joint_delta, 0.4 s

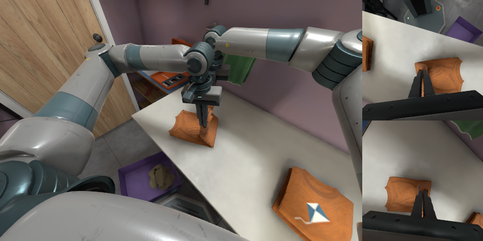R joints 103 6 -99 79 -78 91 74, 630 27 168, 0 -13 -99, -3 -99 13, 4. L joints 90 29 -80 124 95 -87 93, 464 34 168, -1 -19 -98, 4 98 -19, 6. Torso joints 629. Base. Head 18 50. Camera 130 25 569, 61 20 -77, 31 -95 0

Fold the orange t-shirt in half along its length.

R511568510554507501488499 L526418496455512480540499 B500500500
